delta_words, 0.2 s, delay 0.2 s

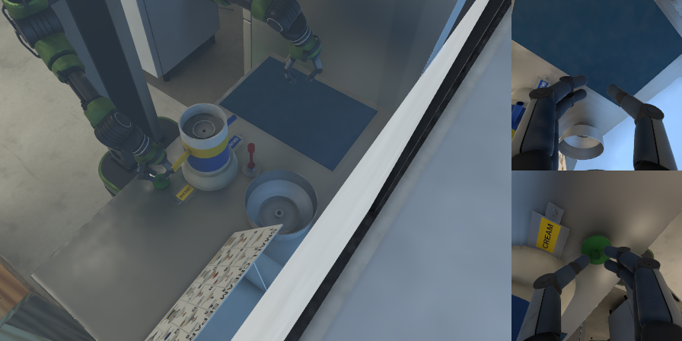R -291 1018 621, 0 100 0, -100 0 6, 19, tips 0 -19 145, 12 18 147, -12 18 146. L 147 860 881, 1 100 0, 100 -1 -9, 28, tips 0 23 145, 12 -22 146, -12 -22 146. Base. Camera 1844, 1 85 53, 100 -1 0

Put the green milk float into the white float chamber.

R down 13 away 1 tipaway 0 close 1t500502500i500498500m500498500 L right 0 open 1t500500500i500500500m500500500 B500500500
